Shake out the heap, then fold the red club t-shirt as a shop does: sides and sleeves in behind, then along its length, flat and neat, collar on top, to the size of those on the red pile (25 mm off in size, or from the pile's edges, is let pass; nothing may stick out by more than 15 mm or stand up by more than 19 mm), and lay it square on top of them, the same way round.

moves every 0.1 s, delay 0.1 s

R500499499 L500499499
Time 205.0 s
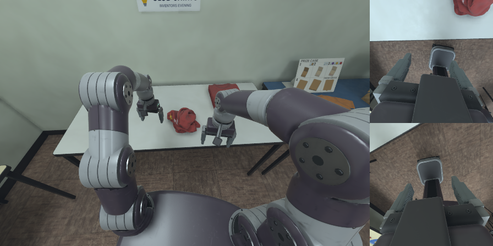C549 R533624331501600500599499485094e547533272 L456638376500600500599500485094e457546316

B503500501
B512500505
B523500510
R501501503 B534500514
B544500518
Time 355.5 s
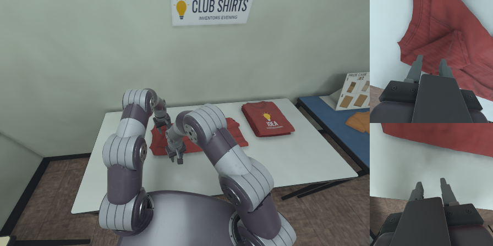C549 R490680341500600500589500546043e510566309 L465680389500600500589500545042e461575340

B505569454
B505566455
B504563457
B504560459
B504557462
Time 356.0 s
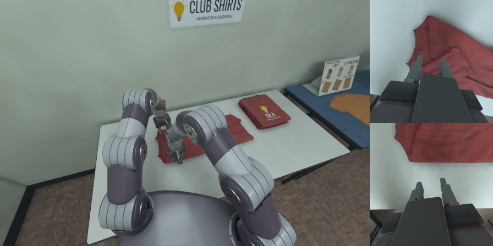C549 R490680341500600500589500545043e511565309 L465680389500600500589500545042e461575340

B503552465
B502546469
B502539474
B502533478
B501526483
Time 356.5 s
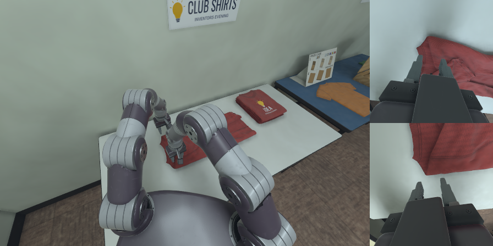C549 R490680341500600500589500546043e512565308 L466680389500600500589500545042e463574339

B501518488
B500510493
hold
hold
hold
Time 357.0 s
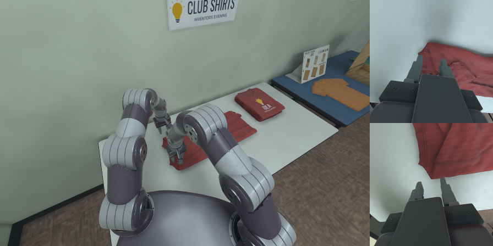C549 R490680341500600500589500545043e513565308 L465680388500600500589500545042e463574338

hold
hold
hold
hold
hold
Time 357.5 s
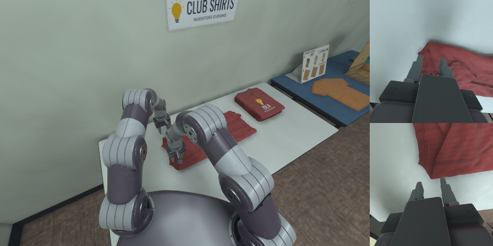C549 R490680341500600500589500546043e513565308 L465680389500600500589500545042e463574338

R502504497 L500504499
R502510495500500500503 L499510499
R502515494 L498514499
R503518494 L498517500
R503520493 L498520500
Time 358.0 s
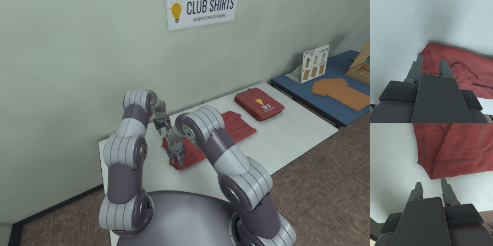C549 R490685339500600500589500546046e511569310 L464685389500600500589500545042e462579340

R503523493 L498523499500499500500
R502524495 L498524499
R502524497 L499524499
R501522498501499501500 L501522499
R501519499 L501519499
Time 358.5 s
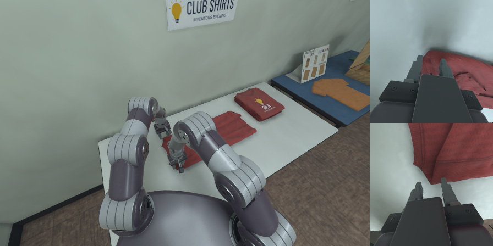C549 R491699337500600500589500546046e508579313 L463699389500600499589500546042e462589344

R501516499 L501515499
R501513499 L501512499
L501506499
R501501499
hold
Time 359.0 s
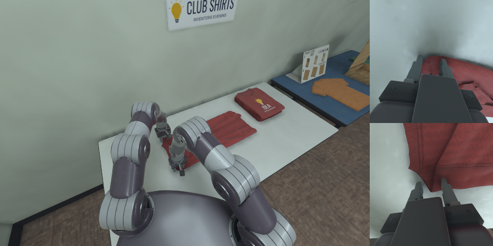C549 R491706337500600500589500546046e507584314 L463706389500600500589500546042e462594345

hold
hold
R500500499 L500500499
R500501499 L500502499
R501501499 L501502499
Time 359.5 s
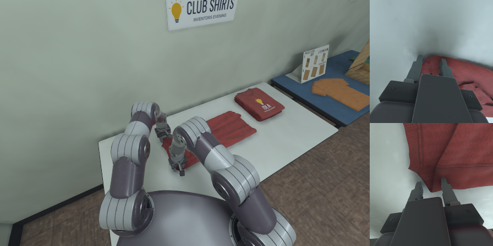C549 R491706337500600500589500546046e507584314 L463706389500600500589500546042e462594345

R501501499500500500491 L501502499500500500490
L501501499500500501490
L500501498
R500500499 L500502498500500500503
R500501499
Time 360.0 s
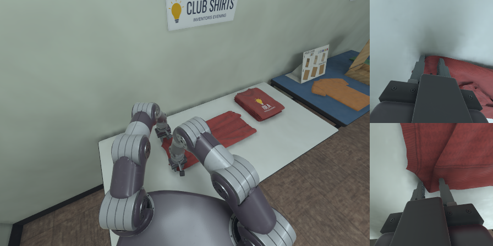C549 R491707337500600500589500546037e507585315 L463707389500600500589500546035e461595345

hold
R501501500
hold
hold
R500501499
R501502499
hold
hold
R500501499
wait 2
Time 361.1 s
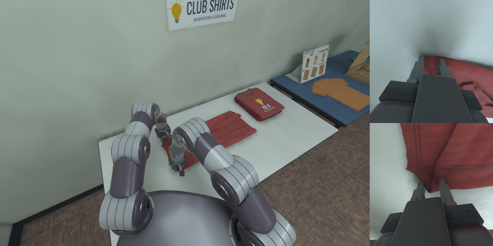C549 R491707338500600500589500546037e506585315 L463707389500600500589499546035e461595346

R501502499
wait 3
R501501499
hold
hold
R500502499
hold
hold
L500502499
R501501499
hold
R501502499
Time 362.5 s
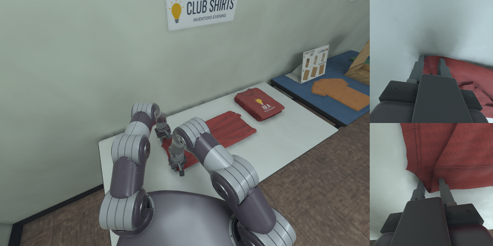C549 R491707338500600500589500546037e506585315 L463707389501600500589499546036e461595346

hold
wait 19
R500502499500500500490 L501501499500500501490
hold
L500502498
hold
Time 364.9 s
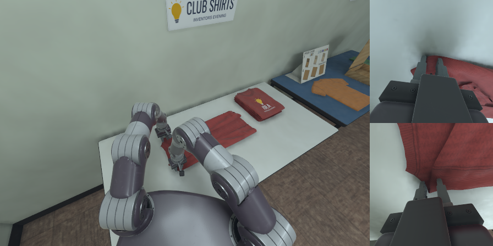C549 R491707338501600501589499546027e506585315 L463706389500600501589500546026e461595346

R501502499500500501490 L500502498500500500490
L500502498499500500490
R501502498499500500491 L500502498499500501492
hold
hold
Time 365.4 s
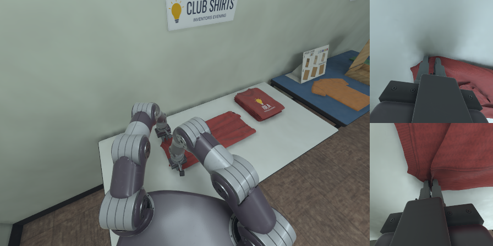C549 R491707338500600500589500546009e506585315 L463706389500600500589500546008e462595346

hold
L499502498500500500495
hold
R501501498 L500502498
hold
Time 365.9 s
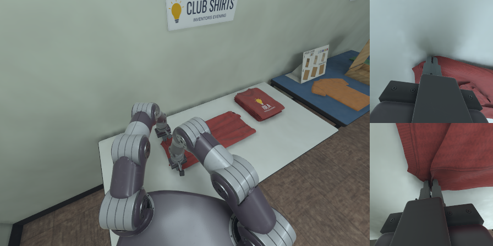C549 R491707338500600500589500546009e507585315 L463707389500600501589499546003e461595346

R501502498
R501502499
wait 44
L500503498
L500502498
L500502498
hold
R501502498
hold
hold
hold
hold
hold
hold
hold
hold
hold
L500499499500500500500
hold
hold
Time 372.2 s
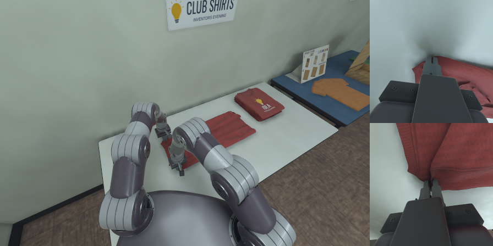C549 R491707338500600500589500546009e507585315 L463706389500600500589499546002e461595345

hold
hold
L501499499
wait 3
L500500499500500500510
L500500499500500500509
hold
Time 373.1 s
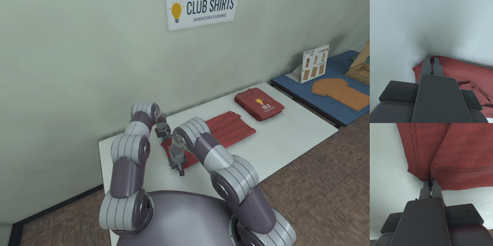C549 R491707337500600500589500546009e507585315 L463706389500600500589499546012e461595345

L501499500
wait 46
L500500499500500500511
hold
hold
hold
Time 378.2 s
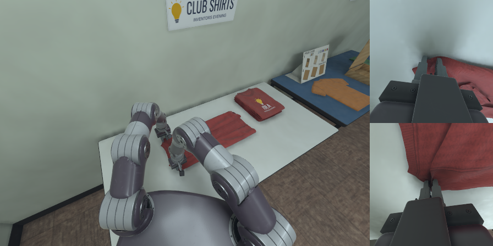C549 R491707337500600500589500546009e507585315 L463706389501600500589499546022e461595345

hold
hold
hold
hold
hold
hold
hold
hold
hold
hold
hold
hold
hold
hold
hold
hold
hold
hold
hold
hold
hold
hold
hold
hold
hold
hold
hold
hold
hold
hold
hold
hold
hold
hold
hold
hold
hold
hold
hold
hold
hold
hold
hold
hold
hold
hold
L501499499500500500511
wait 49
L501499500500500500511
hold
